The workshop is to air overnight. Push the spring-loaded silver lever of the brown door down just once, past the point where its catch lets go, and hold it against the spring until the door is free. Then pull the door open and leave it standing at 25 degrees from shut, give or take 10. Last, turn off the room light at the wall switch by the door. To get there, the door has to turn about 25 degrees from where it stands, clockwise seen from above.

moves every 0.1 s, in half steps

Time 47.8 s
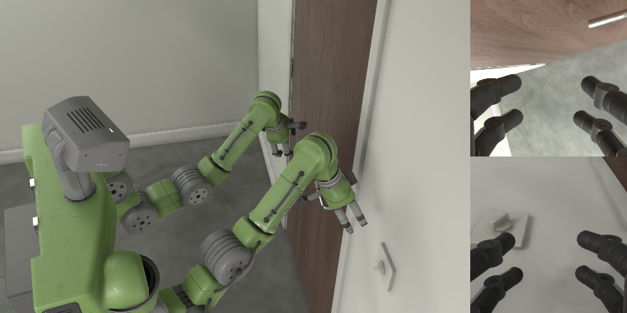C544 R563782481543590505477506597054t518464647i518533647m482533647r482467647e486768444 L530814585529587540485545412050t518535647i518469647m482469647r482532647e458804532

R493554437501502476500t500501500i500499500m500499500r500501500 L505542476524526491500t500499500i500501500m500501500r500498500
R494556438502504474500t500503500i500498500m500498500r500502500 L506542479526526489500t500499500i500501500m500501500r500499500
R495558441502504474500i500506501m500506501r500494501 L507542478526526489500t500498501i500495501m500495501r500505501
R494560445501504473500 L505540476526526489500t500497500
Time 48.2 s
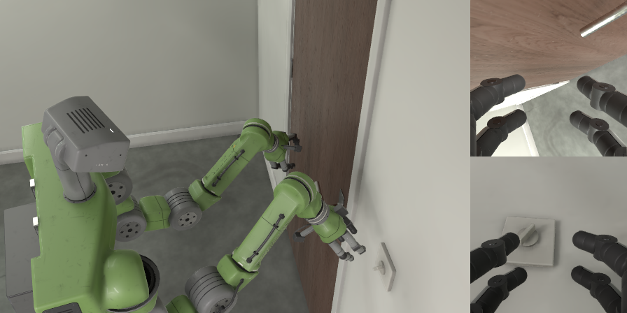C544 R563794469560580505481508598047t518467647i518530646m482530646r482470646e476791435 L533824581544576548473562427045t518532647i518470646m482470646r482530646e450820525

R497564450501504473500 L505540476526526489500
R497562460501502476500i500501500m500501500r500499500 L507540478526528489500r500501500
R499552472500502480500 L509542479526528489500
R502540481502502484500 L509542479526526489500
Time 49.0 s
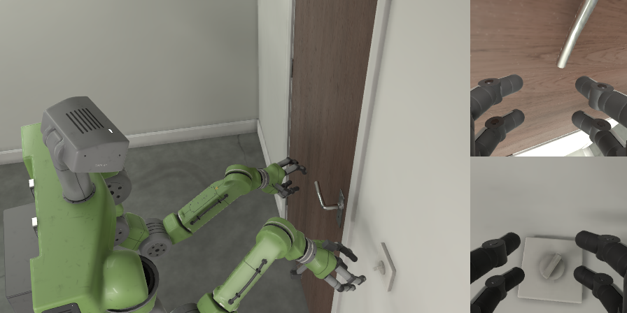C544 R563809460576565505485510598048t518468647i518532647m482532647r482468647e463815425 L538841572574548548462588470046t518531647i518469647m482469647r482531647e428840513

R497498498 L512540481523526490500
L510536483523524490500
L506532485519520492500
L506524489515516494500
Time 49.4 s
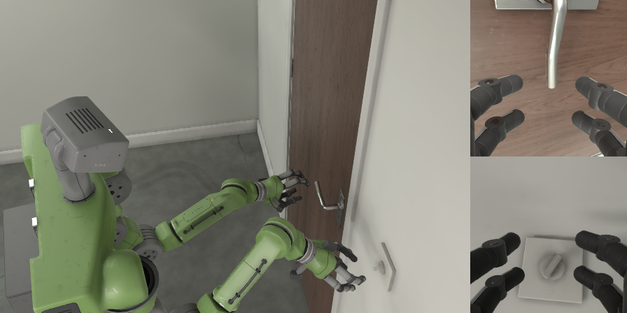C544 R563809460576565505485510598048t518468647i518532647m482532647r482468647e463815425 L540848569583537542464593488046t518531647i518469647m482469647r482531647e421844510

L503514492509510494500
L502508494505506496500
hold
hold
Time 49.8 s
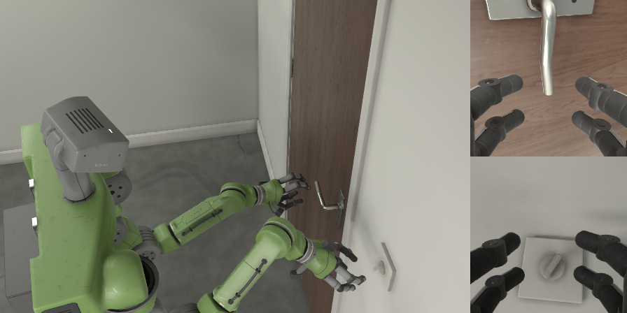C544 R563809460576565505485510598048t518468647i518532647m482532647r482468647e463815425 L541851567586533539466594495046t518531647i518469647m482469647r482531647e419845510

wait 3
L498496499
R496498499 L498496496
hold
R497498498
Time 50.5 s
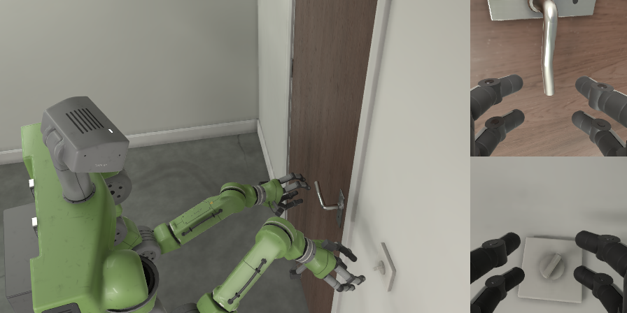C544 R563809460576565505485510598048t518468647i518532647m482532647r482468647e463815425 L541850567586533539466594494046t518531647i518469647m482469647r482531647e419845510

hold
hold
R498498499 L506502505t500495500i500505500m500505500r500495500
L517506510t500490500i500510500m500510500r500490500
L526510512t500491498i500513497m500513497r500487497
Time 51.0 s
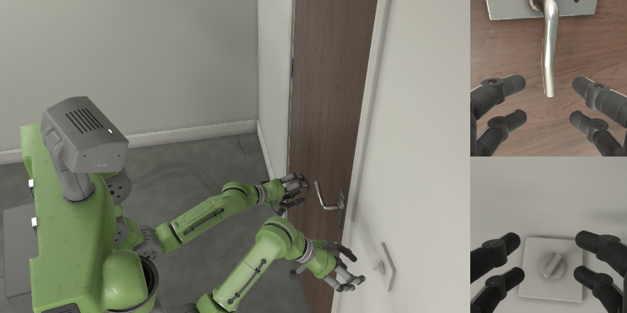C544 R563809460576565505485510598048t518468647i518532647m482532647r482468647e463815425 L543851568586533539466594494041t518528647i518471647m482471647r482529647e421845511

L530514513t500499500i500501500m500501500r500499500
L534514515t500498501i500501501m500501501r500499501
L532512517t500490497i500513496m500513496r500487496
L528510513t500499500i500501500m500501500r500499500
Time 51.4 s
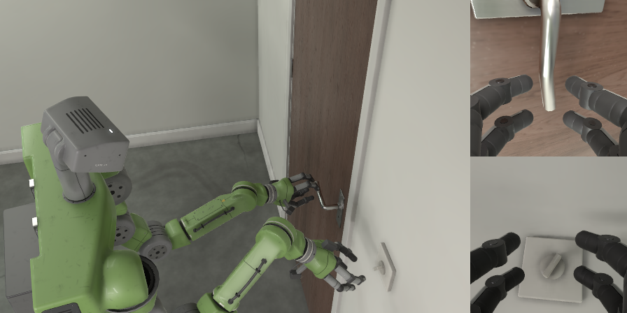C544 R563809460576565505485510598048t518468647i518532647m482532647r482468647e463815425 L551854572586533539466594494023t518519646i518481646m482481646r482519646e428844514

L524508511t500497501i500503501m500503501r500497501
L518506509i500495503m500500503r500500503
L511504506503500500500t500496501i500498501m500503501r500497501
L504502501t500495500m500505500r500495500
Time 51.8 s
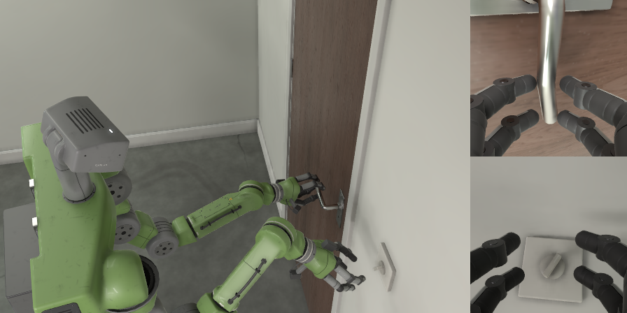C544 R563809460576565505485510598048t518468647i518532647m482532647r482468647e463815425 L555856574586533540466594495020t518516647i518481647m482484647r482516647e432843516

L501498498500500500500t500494500m500506500r500494500
Lt500494500m500505500r500495500
L498498499498500499500t500494500m500500499r500500499
L498504499491500498500t500494500m500500499r500500499
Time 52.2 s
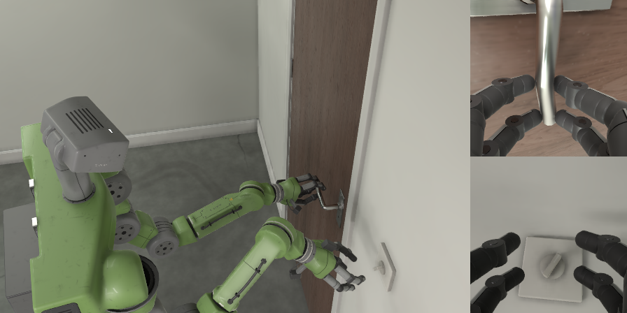C544 R563809460576565505485510598048t518468647i518532647m482532647r482468647e463815425 L556856574586533540466594495014t518509647i518480647m482486647r482514648e432843516

L500510500482500497500t500494497i500509497m500511496r500489496
L498518499475500496500t500483490i500528487m500532484r500470485
L497526498470500497500t500472480i500542474m500547467r500457470
L498528496465502496500t500469477i500542471m500552460r500456465
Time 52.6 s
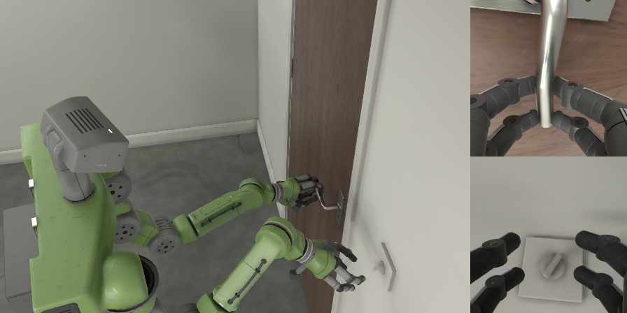C544 R563809460576565505485510598048t518468647i518532647m482532647r482468647e463815425 L556860574587537534469593479002t519505645i518487645m482486647r482510645e433842517

L498526493466502495500t500471479i500540472
L499526492466502495500m500549464
L499524492466502495500r500457467
L498522489466504495500
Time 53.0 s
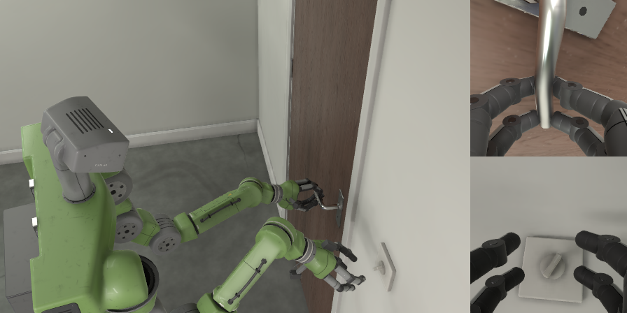C544 R563809460576565505485510598048t518468647i518532647m482532647r482468647e463815425 L556864573588540526473587459000t519504644i518488644m482486646r482509645e433842519

L500524487464504495500
L500522487464504495500
L499522484465504493500
L499520484469504494500
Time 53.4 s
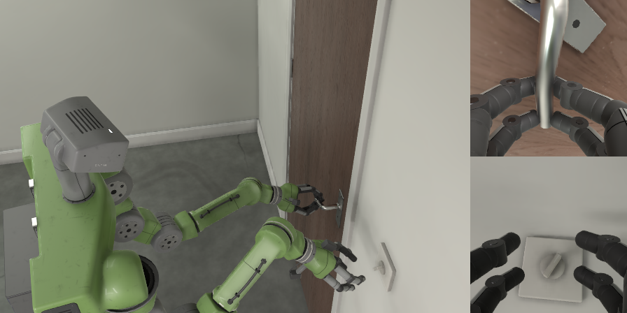C544 R563809460576565505485510598048t518468647i518532647m482532647r482468647e463815425 L556869570589542515476574437000t519504644i518488644m482486646r482509645e434841520

L500514487476504495500
L499508492485504496500
hold
L498504496
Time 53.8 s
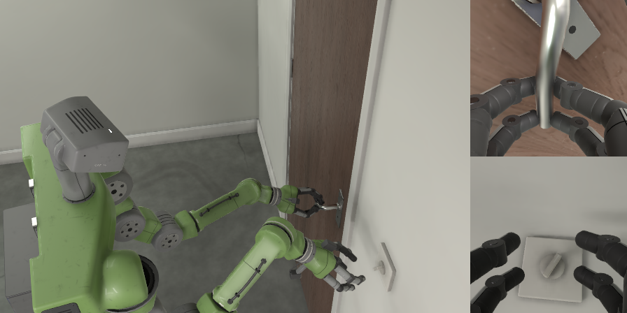C544 R563809460576565505485510598048t518468647i518532647m482532647r482468647e463815425 L557871569590542511477568430000t519504645i518488644m482485646r482509644e435841521

hold
Rt500503500i500497500m500497500r500503500 L496504495
Rt500508500i500495500m500495500r500505500 L489504494t499473481
Rt500505500i500495500m500495500r500505500 L476504495497506498500
Rt500505500i500495500m500495500r500505500 L459504494497510498500
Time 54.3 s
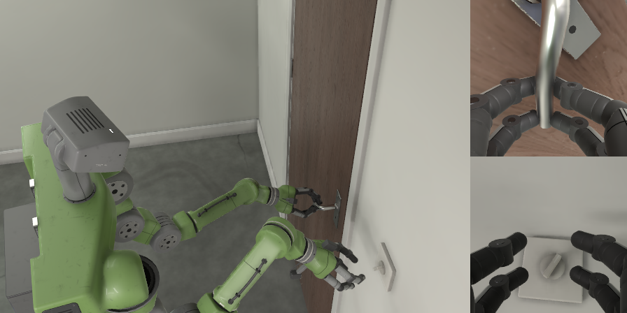C544 R563809460576565505485510598038t518474647i518527647m482527647r482473647e463815425 L554871569590542510476568431000t519504645i518488644m482485646r482509644e433842521

Rt500504500i500495500m500495500r500505500 L445504493497514498500
Rt500501500i500498500m500498500r500502500 L431502498501516498500
Rt500509498i500487497m500487497r500513497 L424498500507516500500
Rt500502500i500498500m500498500r500502500 L424492508514516501500
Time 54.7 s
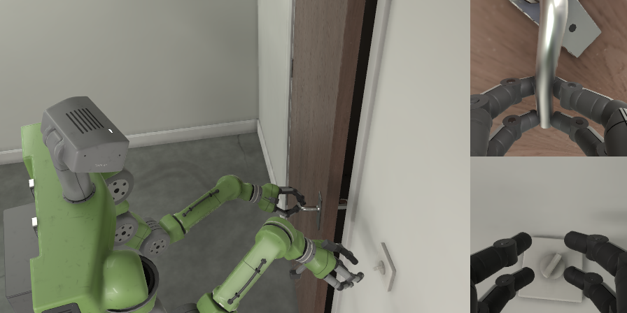C544 R563809460576565505485510598023t518480646i518519645m482519645r482481645e463815425 L539870569590543504469571436000t518504644i518489644m482486646r482509644e424844518

Rt500507498i500491497m500491497r500509497 L426488512521516499500
Rt500497501i500504501m500504501r500496501 L429486514524516498500
L431484515527516498500
Ri500505502m500505502r500495502 L430482517527516498500
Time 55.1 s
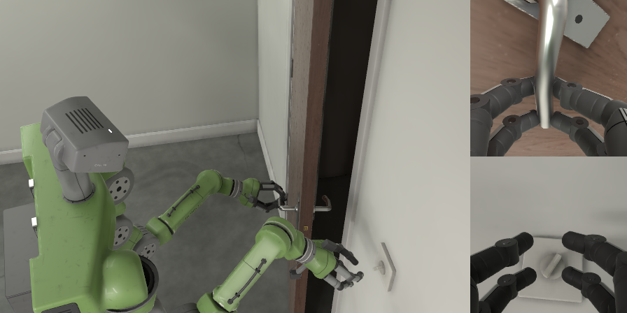C544 R563809460576565505485510598026t518479646i518521646m482521646r482479646e463815425 L524867573591542504464582455000t518504644i518489644m482486646r482509644e416846513

L428482518527518498500
L428482518528518496500
L428480518526516495500
L430480520526516495500
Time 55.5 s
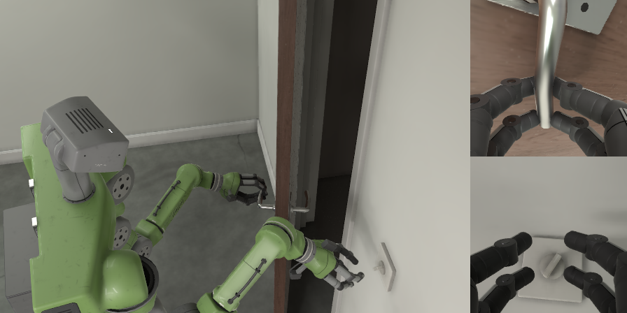C544 R563809460576565505485510598028t518478647i518522647m482522647r482478647e463815425 L509863577592539504463590477000t518504644i518489644m482486646r482509644e412846510

L433480519526516495500
L440482517524516495500
L445484516521516496500t500474482i500538471m500550463r500457468
L453484512519514495500
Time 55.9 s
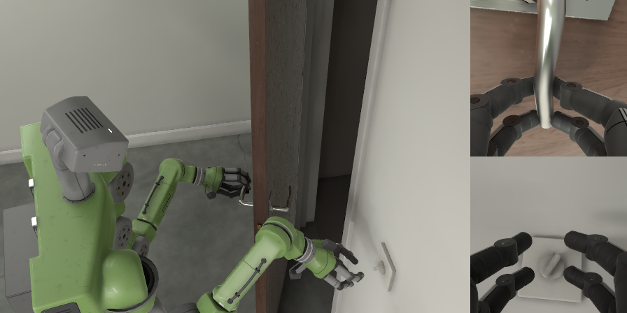C544 R563809460576565505485511598028t518478647i518522647m482522647r482478647e463815425 L496859582593536503464593497000t519504644i518489644m482486646r482509645e410846508

L460486510516512495500
L467488507512510497500
L474490505511508498500t499480488i500531480m500541475r500465478
L480492503508508499500t500493497i500512495m500516494r500487495
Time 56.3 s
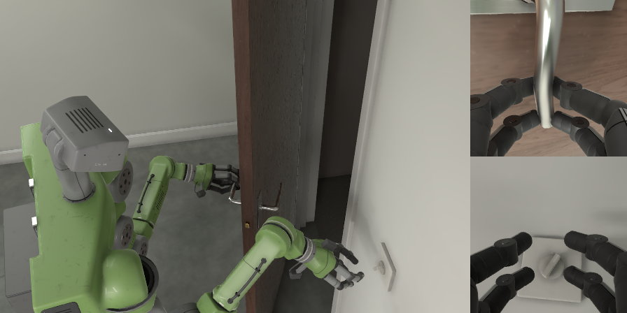C544 R563809460576565505485511598028t518478647i518522647m482522647r482478647e463815425 L489857584594533503467594507000t519504644i518489644m482486646r482510645e410847508

L487492500t500501500i500499500m500500501r500499500
L494494498501506498500t500501500m500499500r500500499
Lt500501499i500499499m500498500r500500499
Lt500501499i500499499m500498499r500500499
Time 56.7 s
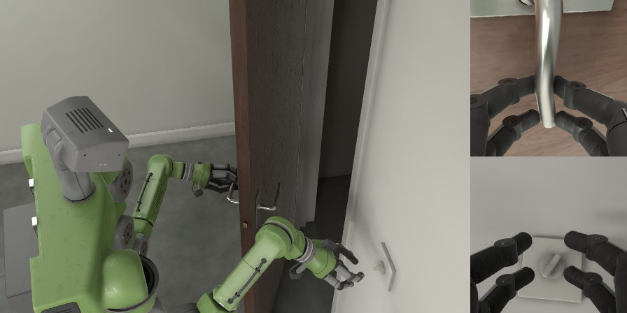C544 R563809460576565505485511598028t518478647i518522647m482522647r482478647e463815425 L488857584594533501467594509006t519507645i518486645m482484647r482514645e410846510

L497496498t500507500i500495500m500494500r500503500
L491494498t500517501i500486501m500489500r500511501
L482492497t500524500i500481501m500485500r500519500
L472490497t500518501i500483501m500486500r500517501
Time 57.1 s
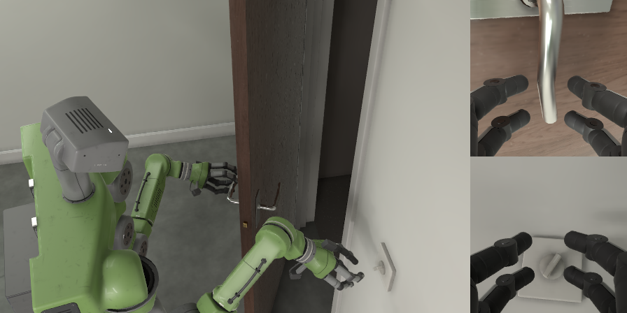C544 R563809460576565505485511598028t518478647i518522647m482522647r482478647e463815425 L486856584595533500467594509041t519528646i518471646m482472647r482527646e410846510

L461486498i500491501m500492500r500510501
L450482500i500498501m500497500
L441478498i500501500
L431474498
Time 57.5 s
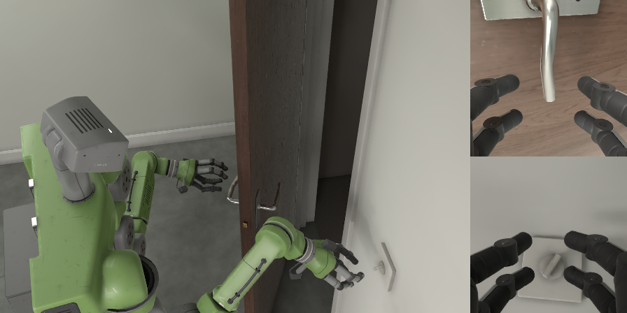C544 R563809460576565505485511598028t518478647i518522647m482522647r482478647e463815425 L474852584595533500467594509051t519533647i518466647m482467647r482534647e409846509

L427474497
L437478497
L454484498
L476490499
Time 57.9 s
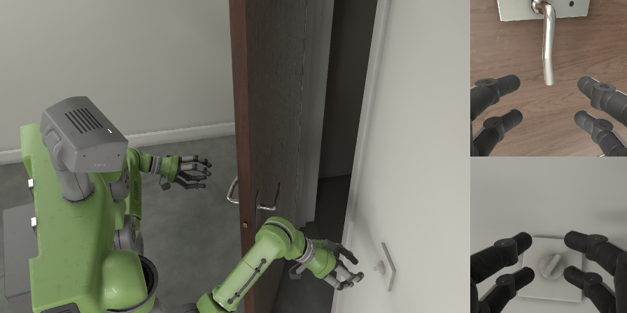C544 R563809460576565505485511598028t518478647i518522647m482522647r482478647e463815425 L462847584595533500467594509050t519533647i518467647m482467647r482534647e408845509

hold
hold
hold
R508504499 Lt500503500i500498500m500497500r500502500
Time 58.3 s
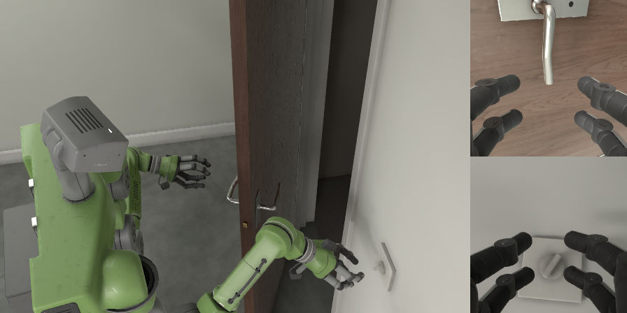C544 R563809460576565505485511598028t518478647i518522647m482522647r482478647e463815425 L462847584594533500467594509050t519533647i518467647m482467647r482534647e408845509

R519510502 Lt500508500i500492500m500491500r500508500
R532514504 Lt500513500i500487500m500486500r500513500
R538514506500500497500 Lt500516500i500483500m500483500r500517499
R538510506 Lt500512500
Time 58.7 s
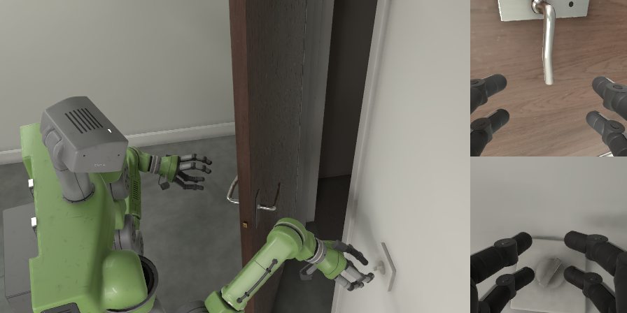C544 R571812462576564504485511598028t518478647i518522647m482522647r482478647e467815427 L462847584594533500467594509081t519549647i518452647m482452647r482548647e408845509

R532506504t500503500i500497500m500497500r500503500
R524502501t500505500i500495500m500495500r500505500 Lr500503500
R516500499500500497500t500505500i500495500m500495500r500505500
R507498498491500496500t500503499i500495499m500495499r500505499
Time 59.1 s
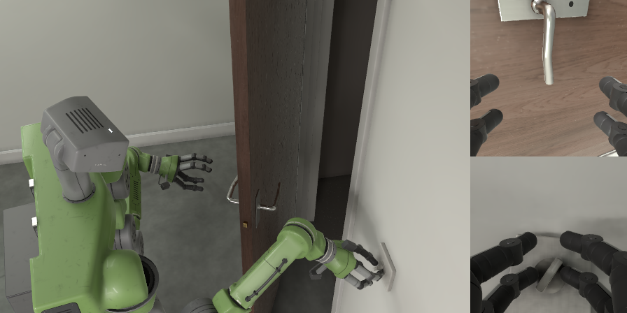C544 R576813462577564504485512598019t518483647i518517647m482518647r482482647e471814428 L462847584595533500467594509089t519553647i518448647m482448647r482553646e408845509

R500498497480500497500t500513495i500481493m500481493r500519493
R500498497471500495500t500521490i500471485m500469485r500530485
R502498497465500493500i500475487m500471485r500528486
R501500498462500494500t500492504i500511505m500506502r500495502
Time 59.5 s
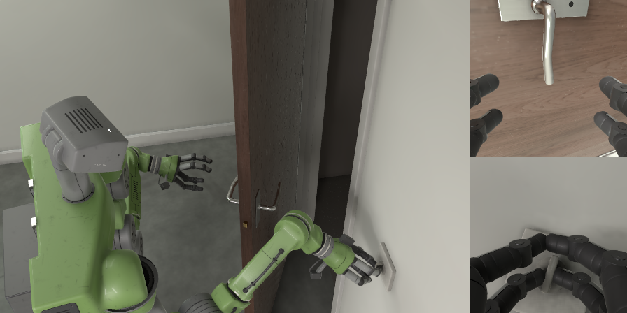C544 R576812462579560490486535593000t518493642i518504641m482510644r482490644e471813431 L462847584594533500467594509089t519553647i518448647m482448647r482553647e408845509

R500500497462500494500t500490504i500513505m500507503r500492503
R500500497462500494500m500508504r500492504
R501500496462502494500t500496501i500506502m500507503r500493503
R502500497462502494500
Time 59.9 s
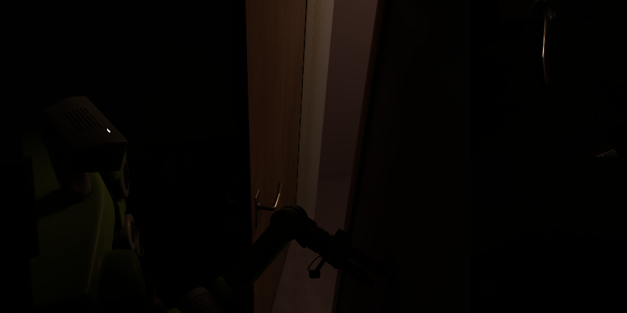C544 R576812461582551473488560579016t518484646i518516646m482515646r482482648e470813435 L462847584595533500468594509089t519553647i518448647m482448647r482553647e408845509

R502500497461500495500t500501501i500500501m500505502r500498501
R502502497461500495500t500501500i500499500r500502499
R504502495462500494500r500503499
R504502495460500493500
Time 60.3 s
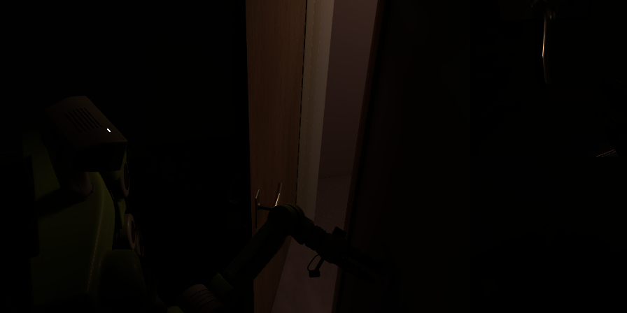C544 R576811461584538461491581558015t518485646i518516647m482516647r482482647e469814437 L462847584595533500468594509089t519553647i518448647m482448647r482553647e408845509

R504502495462502494500r500503499e497500508 Le500502500
R504502495462502494500
R504500495462500494500
R504502495461500495500r500503499
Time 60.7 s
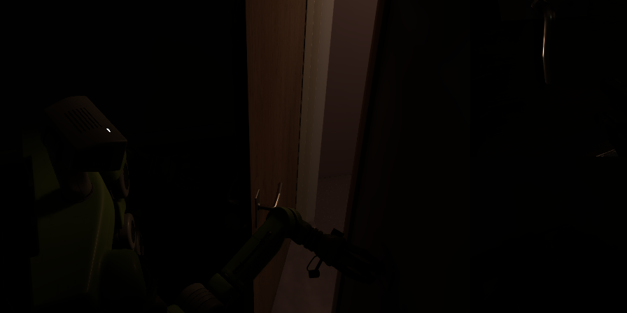C544 R576811461585521452495594533015t518485646i518516647m482516647r482483647e468814439 L462847584595533500468594509089t519553647i518448647m482448647r482553647e408845509

R504502495462502494500
R504500495465502493500r500503499
R502500494469500494500t500497500i500503500m500507502r500499499
R490500490481500495500t500491500i500509500m500513501r500493498
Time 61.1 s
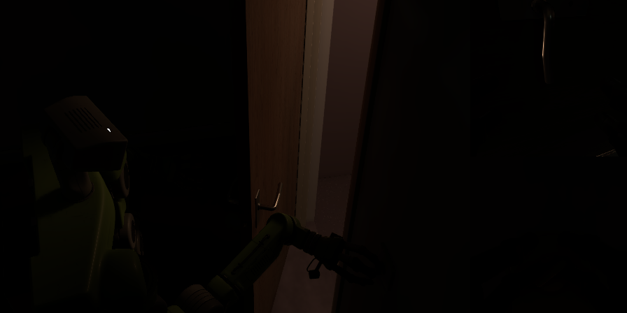C544 R576810460586506449499600509018t518483646i518517647m482521648r482482647e468817439 L462847584595533500467594509089t519553647i518448647m482448647r482553647e408845509

R473502489t500490500i500510500m500512500r500490498
R447500490m500508499r500490499
R430496487m500500499r500495501
R422496486m500496499r500499501
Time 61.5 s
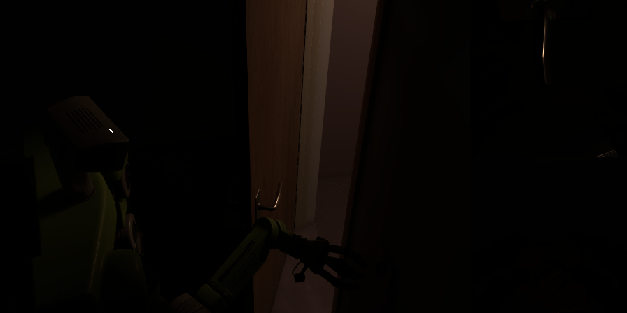C544 R567810459586505449499600508035t518474646i518525647m482530647r482473646e461820435 L462847584595533500467594509089t519553647i518448647m482448647r482553647e408845509

R428498486r500501501
R457500490
R486500495
hold
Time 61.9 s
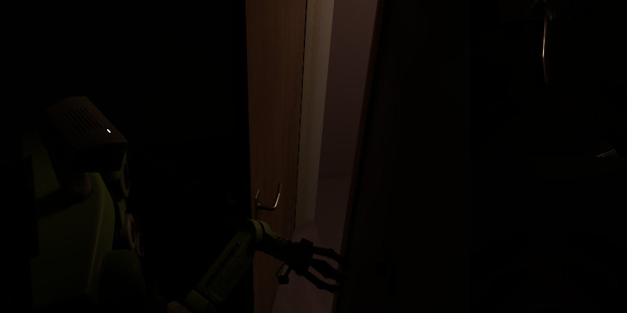C544 R557810457586504449500600508036t518474646i518526647m482526647r482474647e455821431 L462847584595533500467594509089t519553647i518448647m482448647r482553647e408845509

hold
R498500496
hold
L495496496
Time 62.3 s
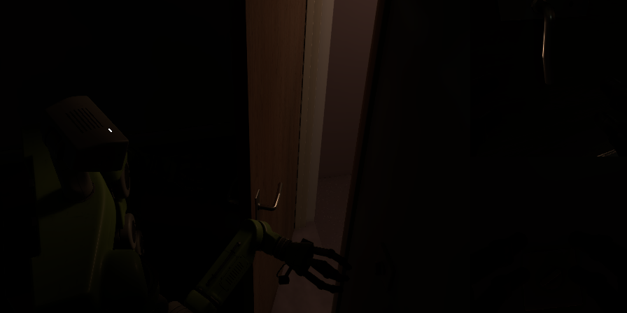C544 R557810457586504449500600508036t518474646i518526647m482526647r482474647e455821431 L462847584595533500467594509089t519553647i518448647m482448647r482553647e408845509

hold
L498498496
hold
hold
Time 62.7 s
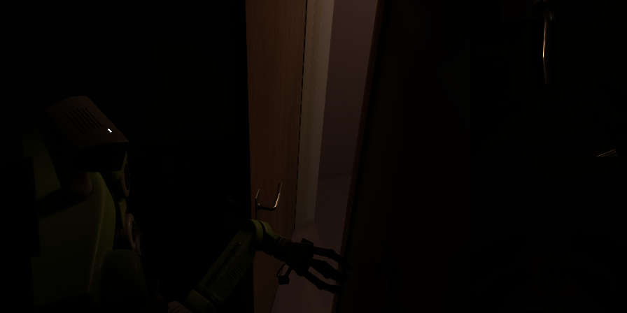C544 R557810457586504449500600508036t518474646i518526647m482526647r482474647e455821431 L462847584594533500467594509089t519553647i518448647m482448647r482553647e408845509

hold
hold
hold
hold
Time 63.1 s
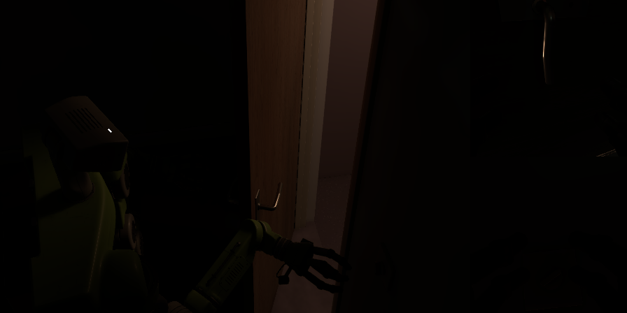C544 R557810457586504449500600508036t518474646i518526647m482526647r482474647e455821431 L462847584595533500467594509089t519553647i518448647m482448647r482553647e408845509

hold
hold
hold
hold
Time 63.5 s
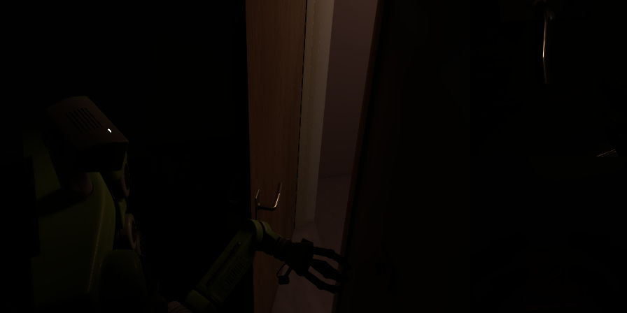C544 R557810457586504449500600508036t518474646i518526647m482526647r482474647e455821431 L462847584595533500467594509089t519553647i518448647m482448647r482553647e408845509

done
